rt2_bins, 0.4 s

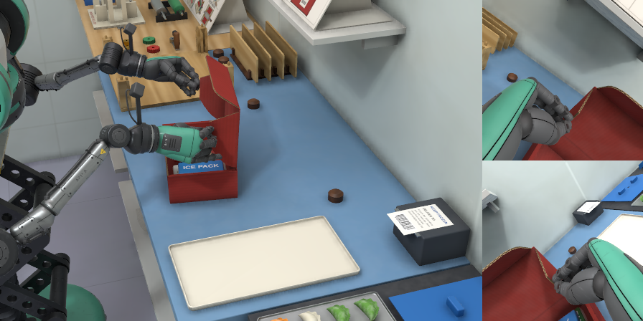R 536 -122 186, 61 72 -33, 75 -66 -3, 0, tips 13 42 124, 21 49 125, 4 49 125, -12 47 121, -28 90 109. L 533 129 185, 62 -71 -33, -75 -66 3, 0, tips 14 -41 124, 21 -50 125, 4 -49 125, -13 -47 122, -28 -49 109. Base. Camera 389 -1490 975, 13 84 -53, 99 -16 -1

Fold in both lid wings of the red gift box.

0 132 146 128 127 128 88 253 128 128 128 128 128 128 128 128 128 128 128 128 128 128 128 132 110 128 130 128 167 255 128 128 128 128 128 128 128 128 128 128 128 128 128 128 128 128 128 128
